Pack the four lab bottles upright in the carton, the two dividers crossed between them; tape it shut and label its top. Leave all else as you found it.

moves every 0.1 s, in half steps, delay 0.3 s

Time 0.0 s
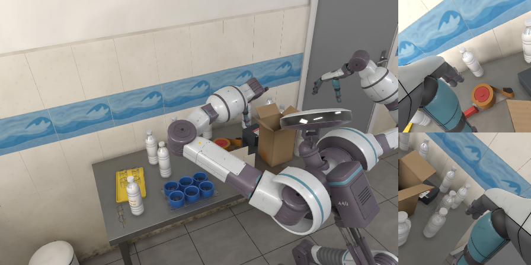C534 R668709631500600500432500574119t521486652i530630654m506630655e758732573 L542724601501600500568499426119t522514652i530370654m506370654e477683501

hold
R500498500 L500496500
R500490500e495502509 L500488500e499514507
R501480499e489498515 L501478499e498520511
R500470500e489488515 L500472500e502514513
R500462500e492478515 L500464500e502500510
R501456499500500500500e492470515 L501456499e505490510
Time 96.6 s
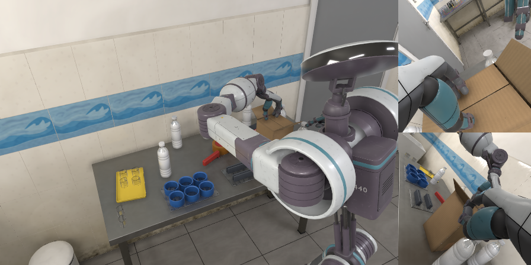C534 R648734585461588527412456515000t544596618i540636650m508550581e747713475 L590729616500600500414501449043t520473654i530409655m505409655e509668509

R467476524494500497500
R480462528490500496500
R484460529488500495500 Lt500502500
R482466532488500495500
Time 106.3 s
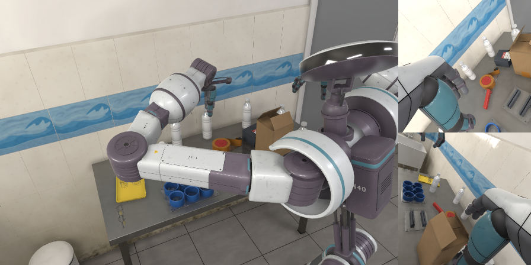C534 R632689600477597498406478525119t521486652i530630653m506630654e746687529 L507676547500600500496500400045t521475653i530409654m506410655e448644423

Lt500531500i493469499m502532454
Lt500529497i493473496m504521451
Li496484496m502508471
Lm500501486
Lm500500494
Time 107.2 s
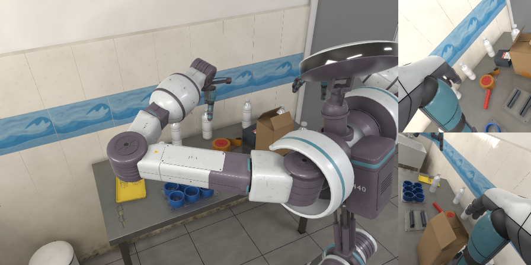C534 R632689600477597499406478525119t521486652i530630653m506630654e746687529 L507676546500600500496500400085t521513652i522371653m508445595e448644423

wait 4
R499502501
R497502503e497506503
R495504506499502501500e492512506
R493504507497502500500e492512509
R490504508497502500500e493506510
R490512508497502500500e491510510
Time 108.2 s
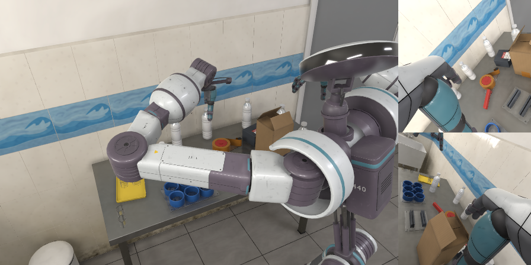C534 R632689600477597498406478526119t521486652i530630653m506630654e745688530 L507676546500600500496500400085t521514652i522371653m509445593e448644423

R488504510499502501500e489512512
R486504512499502501500e489506515
R486512512496502502500e489508515
R484506515496502502500e487510518
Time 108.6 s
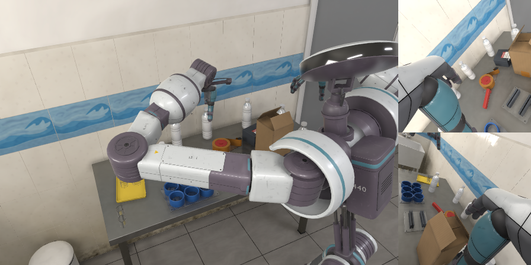C534 R629690602476597497406478527119t521486652i530630653m506630654e743690532 L507676547500600500496500400085t521514652i522371653m509445593e448643423

R484508515497502500500e482514519
R481512515497502500500e482514519
R480510517497504500500e481514521
R478510518496504499500e483510522
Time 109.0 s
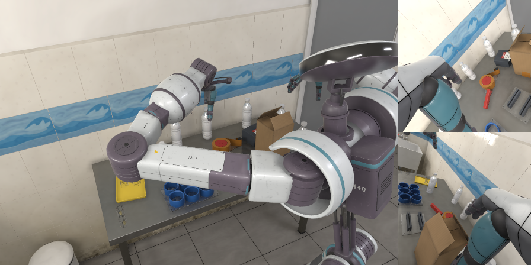C534 R626692605476597494407478529119t521486652i530630653m506630654e740692536 L507676546500600500496500400085t521514652i522371653m509445593e448644423

R475510518497504500500e483508522
R475508518496504502500e478510524
R474510520496504499500e476514527
R473506521497504500500e476510527
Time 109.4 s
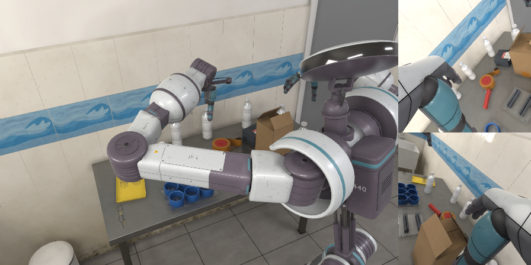C534 R622694608476597492408479532119t521486652i530630653m506630654e737694541 L507676546500600500496500400085t521514652i522371653m509445593e448644423

R471510520496504499500e479504526
R470508521497504497500e476504529
R470506524499504499500e473506530
R468506523499504499500e474506528
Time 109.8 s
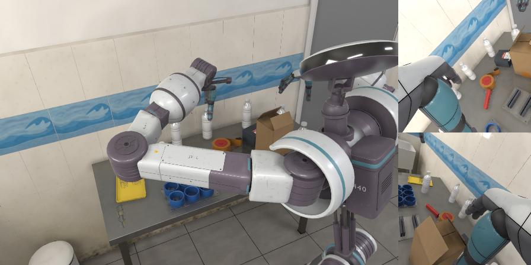C534 R616696612476596490408481535119t521486652i530630653m506630654e732696547 L507676547500600500496500400085t521514652i522371653m509445593e448644423

R468506523497506497500e474502528
R470506524497506497500e474500528
R470502524498506496500e474498528
R471504523498506496500e474498528
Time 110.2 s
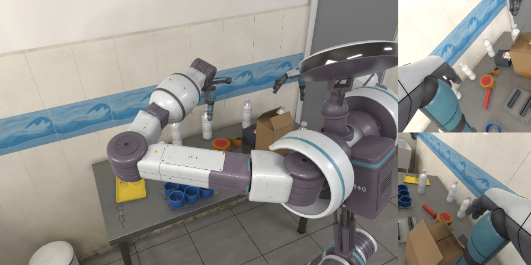C534 R610697616477597489409483538119t521486652i530630653m506630654e727696552 L507676547500600500496500400085t521514652i522371653m509445593e448644424

R471500525500506497500e474496528
R471502525500506497500e476494527
R473498527501506496500e476490527
R474498525500508494500e476488527
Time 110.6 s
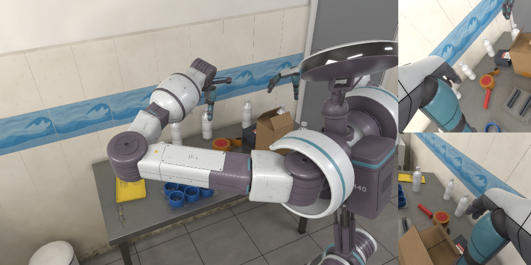C534 R603698622480597487410487542119t521486652i530630653m506630654e720695559 L507676546500600500496500400085t521514652i522371653m509445593e448644424

R477498525500508494500e477488525
R479498526501508496500e478488524
R480496528503508494500
R481496526503508494500
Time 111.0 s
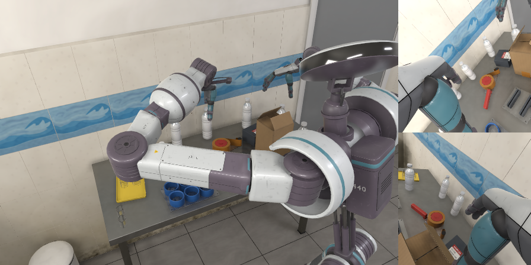C534 R597698627483598487412491547119t521486652i530630653m506630654e715692565 L507676546500600500496500400085t521514652i522371653m509445593e448644423

R484494526503508494500e481482521
R486494528503508494500e484480518
R489492527503508494500e487476518
R491492527503510494500e488478516
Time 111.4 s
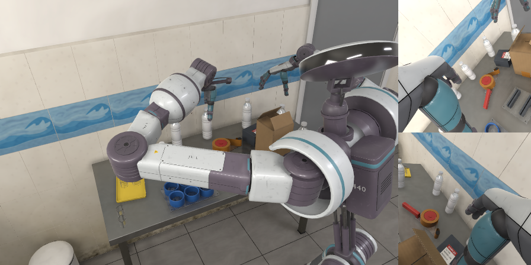C534 R594697632486598489414494551119t521486652i530630653m506630654e712689569 L507676547500600500496500400085t521514652i522371653m509445593e448644424

R491494527504510496500e489480515
R494488527504510496500e491478513
R496490526504508496500e491478513
R497490524504508496500e492478512
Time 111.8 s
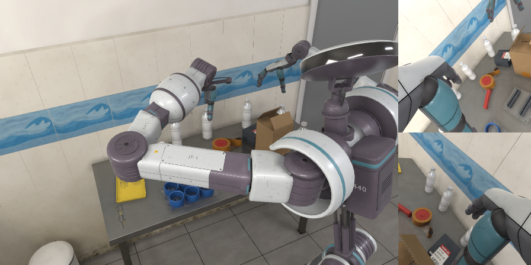C534 R591696639491599491418497557119t521486652i530630653m506630654e707684574 L507676546500600500496500400085t521514652i522371653m509445593e448644423

R500492524504508496500e492478512
R500488524503510497500e493478510
R501492523503510497500e492484509
R502490521504508496500e493482507
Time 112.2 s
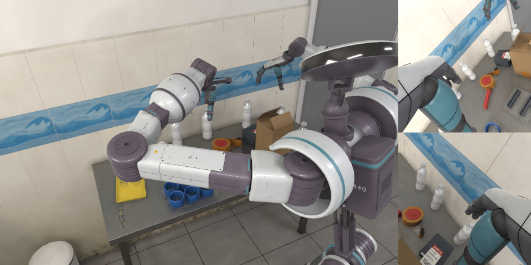C534 R590694645494600494422499562119t521486652i530630653m506630654e705679577 L507676546500600500496500400085t521514652i522371653m509445593e448644423

R504492520504506496500e496480507
R505492521503508497500e497482506
R505494518503508497500e499484504
R505488515503506497500e500484503
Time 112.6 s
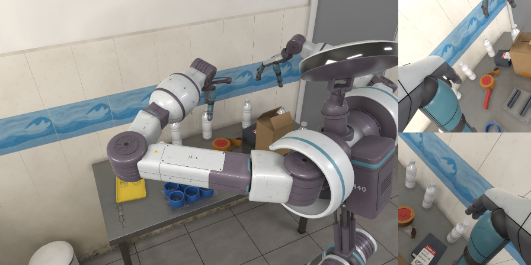C534 R590692649496600496425499566119t521486652i530630653m506630654e704676578 L507676547500600500496500400085t521514652i522371653m509445593e448644423

R505494513503506497500e497488503
R503494514e497490503
R505494513501504499500e497490503
R505498510501504499500e497496503
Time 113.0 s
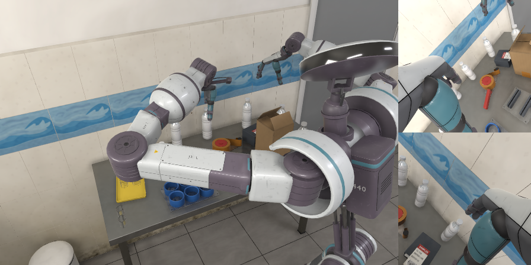C534 R591690653498600498429500570119t521486652i530630653m506630654e703672579 L507676546500600500496500400085t521514652i522371653m509445593e448644423

R502496507e501492501
R500496506501502499500
R502496504
hold
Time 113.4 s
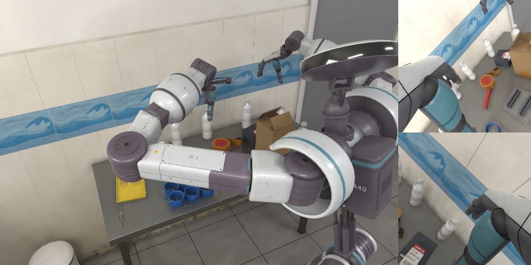C534 R592689656499600499431500573119t521486652i530630653m506630654e703671580 L507676547500600500496500400085t521514652i522371653m509445593e448644423

hold
hold
hold
hold
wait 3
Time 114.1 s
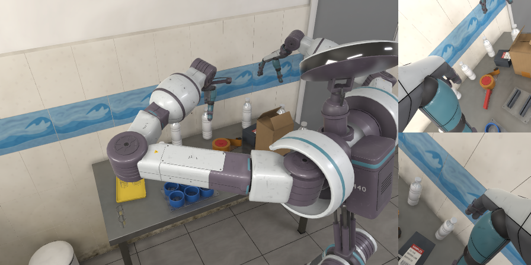C534 R592689656500600500432500573119t521486652i530630653m506630654e703670580 L507676546500600500496500400085t521514652i522371653m509445593e448644423

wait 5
B498502500
B492508500
R501500499 B484515500
B477522500
B471528500
B466532500
B464534499
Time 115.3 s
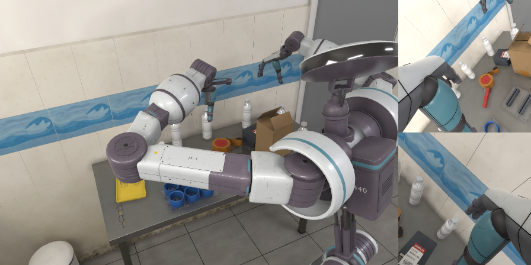C534 R592690652500600499432501573119t521486652i530630653m506630654e703670572 L507677542500600499496499400085t521514652i522371653m509445593e448644416

B464534499
B465533499
B468531500
B473527500
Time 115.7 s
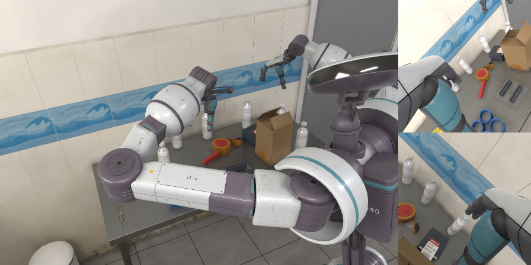C534 R592689633500600500432500573119t521486652i530630653m506630654e703670557 L507676523500600500496500400085t521514652i522371653m509445593e447644400

B478521500
B485514500
R500506508 B493507500
B499501493
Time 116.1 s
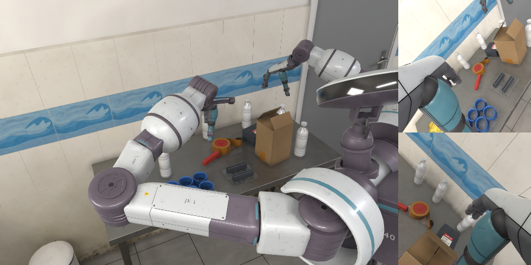C534 R592688614500600500432500573119t521486652i530630653m506630654e702670538 L507676504500600500496500400085t521514652i522371653m509445593e447644382

B501499477
B501499459
B500500446
B499500443
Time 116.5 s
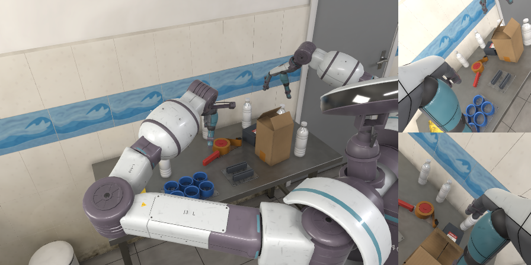C534 R595688609500600500433500574119t521486652i530630653m506630654e706670530 L508676500500600501495501400085t521514652i522371653m509445593e447644380

B499501450
B499501465
B500500484
hold
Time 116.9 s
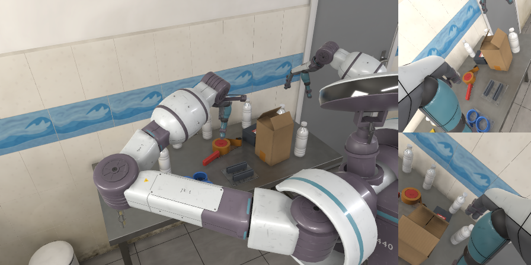C534 R629689609500600500445500584119t521486652i530630653m506630654e727670513 L526676515500600500480500402085t521514652i521371653m509445593e447644406

hold
hold
hold
hold
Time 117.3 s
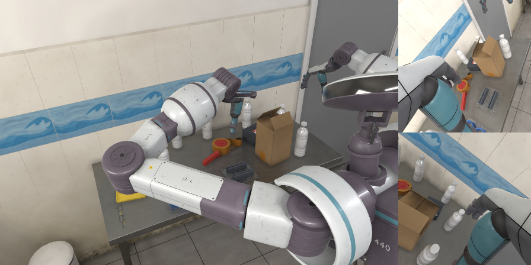C534 R639689607500600500449500586119t521486652i530630653m506630654e731670509 L532676518500600500475500403085t521514652i521371653m509445593e448644411

hold
hold
hold
hold
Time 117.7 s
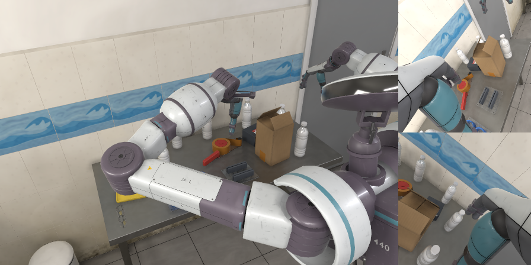C534 R639689607500600500449500586119t521486652i530630653m506630654e730670510 L532676518500600500475500403085t521514652i521371653m509445593e448644410

hold
hold
hold
hold
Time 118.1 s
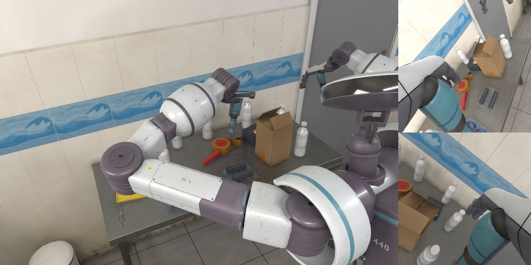C534 R638689608500600500449500586119t521486652i530630653m506630654e730670510 L531676518500600500475500403085t521514652i521371653m509445593e448644410

hold
hold
hold
hold
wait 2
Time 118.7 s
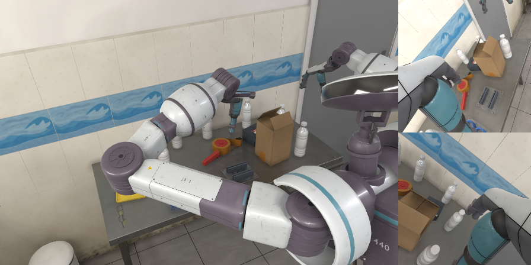C534 R639689607500600500449500586119t521486652i530630653m506630654e730670510 L532676518500600500475500403085t521514652i521371653m509445593e448644410

hold
R449510499501498499500t500507501i500493501m500497500
R398518499503496497500t500510501i500490501m500494500
R370524500503494494500t500512501i500488501m500491500
R368520502504494496500t500511500i500490500m500490500
R371522499504494496500t500511500i500490500m500489500
R377520496504494496500t500511500i500490500m500489500e409524547
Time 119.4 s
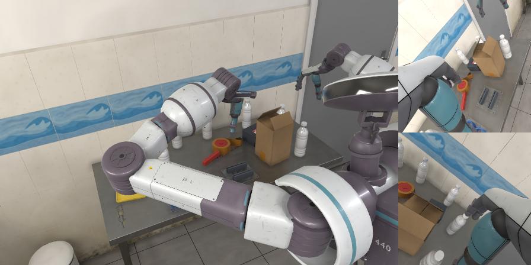C534 R626691607501600501447500585109t522494653i530621654m506626654e719677517 L532676518500600500475500403085t521514652i521371653m509445593e448644410

R378518497504492496500t500511500i500489500m500489500
R377520499504492496500t500511500i500489500m500489500
R374524499504492496500t500511500i500489500m500489500
R372522497507492495500t500510500i500489500m500489500
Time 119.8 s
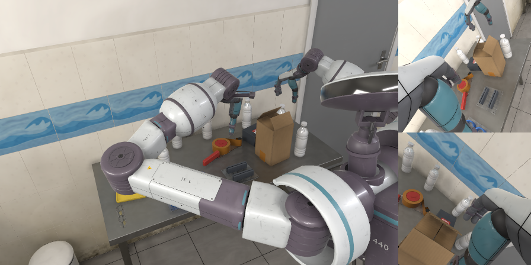C534 R599695607505600503443500582082t522508653i530608655m506612654e699683527 L532676518500600500475500403085t521514652i521371653m509445593e448644410

R374520499507492495500t500508500i500495500m500489500
R375520497507492495500t500501500i500496500m500495500e398504523
R378520497504492496500t500502500m500495500e398500520
R378520497504492496500i500497500m500499500e394500515
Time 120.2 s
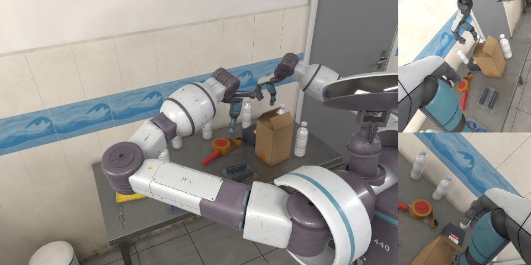C534 R572700606508599507439500579055t522521653i529594655m506598654e677687534 L532676518500600500475500403085t521514652i521371653m509445593e448644410

R377524499506492497500t500511499i500492499m500496500e393502508
R375526500507492495500t500501500i501500500m500499500e393498502
R382542498507492495500i500502500e399504498
R394560498507492495500e409512493
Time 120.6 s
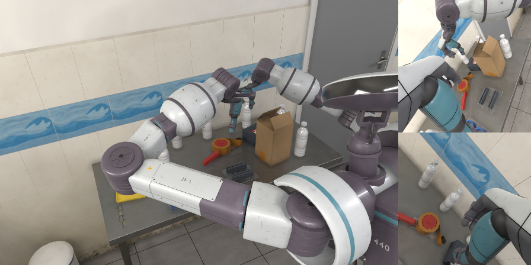C534 R546704606512599510434500575048t522524653i529591655m506593654e654686537 L532676518500600500475500403085t521514652i521371653m509445593e448644410

R419572499506494497500
R443574500504496498500
R465582500503496500500
R479588500503496500500
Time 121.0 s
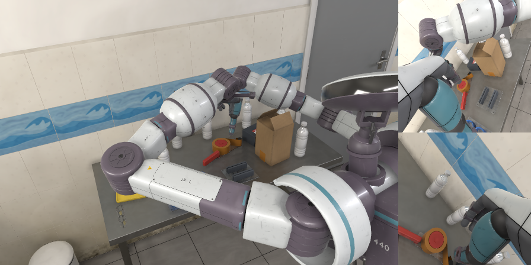C534 R522714605515598514430500571046t521525653i530591654m506592654e634688535 L531676518500600500475500403085t521514652i521371653m509445593e448644410

R486590501503496500500
R492592500e497534486
R492590500503498500500
R492590500503498497500
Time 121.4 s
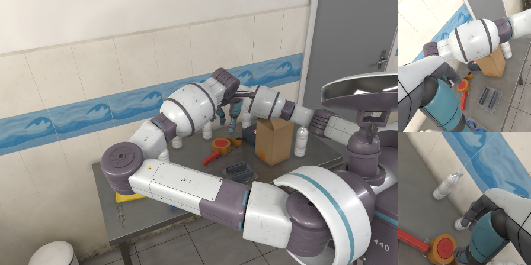C534 R515731605516597516428500570047t521524653i529591654m506592654e629695532 L532676518500600500475500403085t521514652i521371653m509445593e448644410

R493590499503496497500
R493590499
R493588499503498500500
R491584498503498500500e485524484
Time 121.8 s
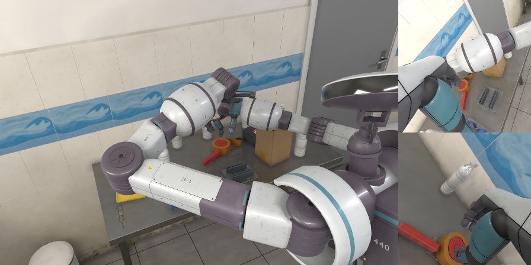C534 R512750605517597518427501568047t521524653i529591654m506592654e626702528 L532676518500600500475500403085t521514652i521371653m509445593e448644410

R494552500e491512492
R499516501500498500500
hold
hold
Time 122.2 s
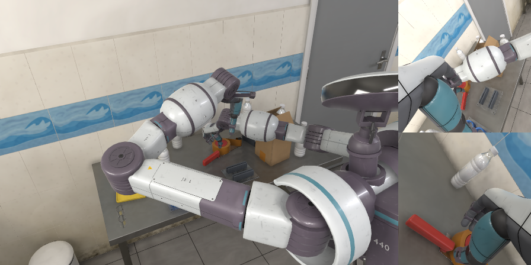C534 R511768605518597519426500567047t521524653i529591654m506592654e623707525 L532676518500600500475500403085t521514652i521371653m509445593e448644410

hold
hold
R501526499t500503500i500497500m500497500
R503552497t500505500i500496500m500495500
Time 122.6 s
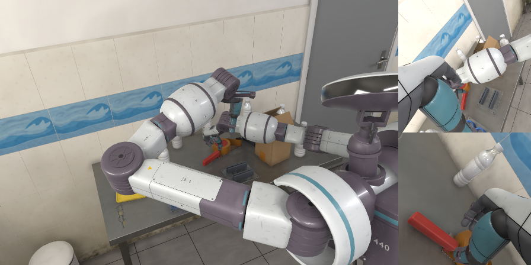C534 R511768605517597519425500567047t521524653i529591654m506592654e623707525 L532676518500600500475500403085t521514652i521371653m509445593e448644410

R503560494500498500500i500496500
R501546499t500504500i500496500m499495500
R500534500t500504500i500496500m499495500
R501528499i500496500m500495500
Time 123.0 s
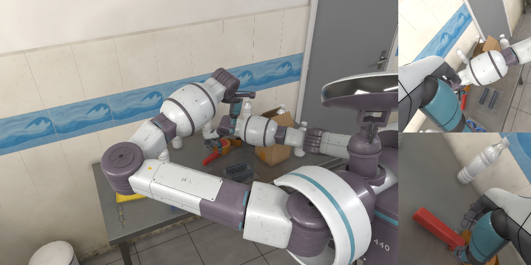C534 R511777604517597519425501566039t522528653i529588654m506587654e622710523 L532676518500600500475500403085t521514652i521371653m509445593e448644410

R500514500t500504500i500496500m500495500
R500504500t500504500i500496500m500495500
Rt500504500i500496500m500495500
Rt500504500i500496500m500495500
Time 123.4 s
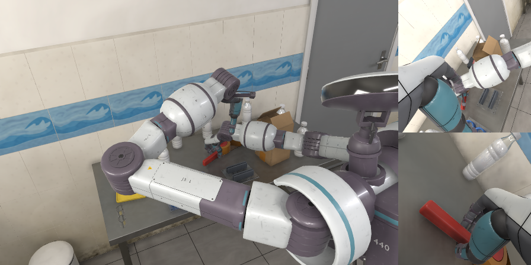C534 R511783605517597519425500566030t522532653i529583654m506581654e621712522 L532676518500600500475500403085t521514652i521371653m509445593e448644410

Rt499504500i500496500m501500500
Rt499504500i500496500m500501500
Rt500499500i500496500
Rt500506498i500497499m500497499
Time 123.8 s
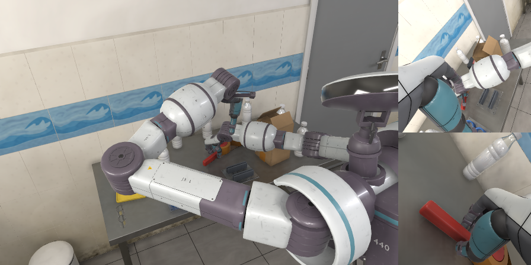C534 R511783605517597519425500566021t522536653i529578654m506577655e621712522 L532676518500600500475500403085t521514652i521371653m509445593e448644410

Rt502521493i500488495m500492497
R499498501t504535487i500480492m501488495
R499490507500504506500t504537485i500478491m501488495
R499480513498508511500
R502466521495512520500i499477491m500488495
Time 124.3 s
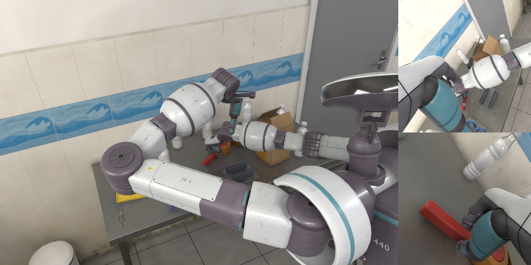C534 R511783605517597519425500566016t522539653i530576654m506576654e621712522 L532676518500600500475500403085t521514652i521371653m509445593e448644410

R504452528494516527500
R509442535493520534500t504534486m500487494
R513440536495522538500e543504507
R519440536496524540500e551510503
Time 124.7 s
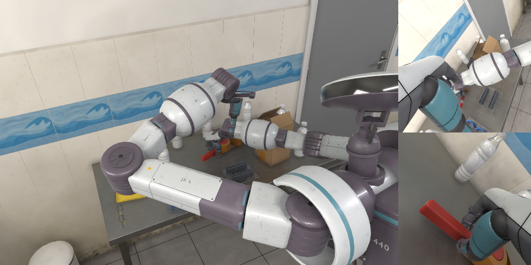C534 R511776609506599515431493572016t521541652i529576654m506577655e625712523 L531676518500600500475500403085t521514652i521371653m509445593e448644410

R527444536498526541500e557520497
R533446532499526543500
R537446531501526544500
R542450525503526544500
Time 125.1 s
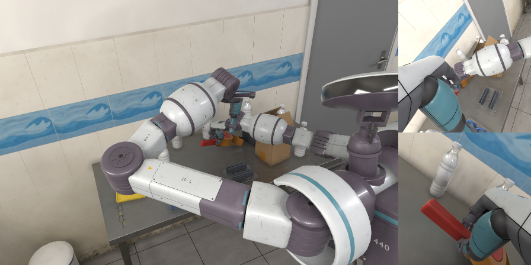C534 R513764616480597512449479583016t521541652i529576654m506577655e634714523 L532676518500600500475500403085t521514652i521371653m509445593e448644410

R546458518506524541500
R542456514506520535500
R533450511505516527500
R516440506505510515500
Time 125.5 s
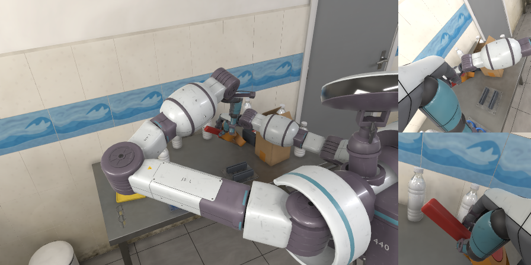C534 R520754622456588517471468590016t522541652i529576654m506577655e643720521 L532676518500600500475500403085t521514652i521371653m509445593e448644410

R504440501e507490507
R499458499
R501484499
hold
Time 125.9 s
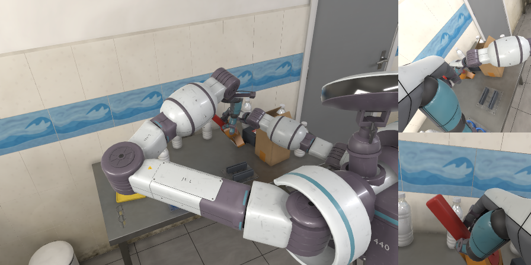C534 R525743624444579524486462591015t523540653i529577654m506575654e650727516 L532676518500600500475500403085t521514652i521371653m509445593e448644410

hold
hold
hold
R500498497t501534486i500475490
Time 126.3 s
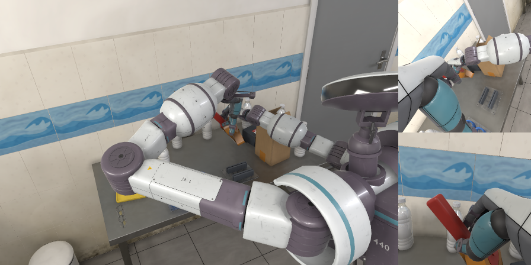C534 R525740624444579524486462591015t524540653i529577654m506575654e651725517 L532676518500600500475500403085t521514652i521371653m509445593e448644410

hold
hold
hold
R501448499499502501500 Lt500492501i500503501
R501400499497504503500 Lt500488502i500506502
